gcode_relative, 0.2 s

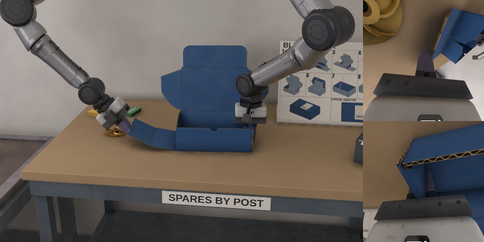R 69 -260 29, 0 0 -100, -38 93 -1, 9. L -78 102 42, 24 -61 -76, 29 -70 65, 0. Base. Camera -1282 -699 622, 83 42 -36, 45 -89 -1

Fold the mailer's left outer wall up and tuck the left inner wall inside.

T1 G91 G1 X0.0 Y0.0 Z0.0 A0.0 B0.0 C0.0 S4.4
T2 G91 G1 X2.9 Y-7.6 Z6.1 A-8.0 B-3.4 C0.3 S0.4
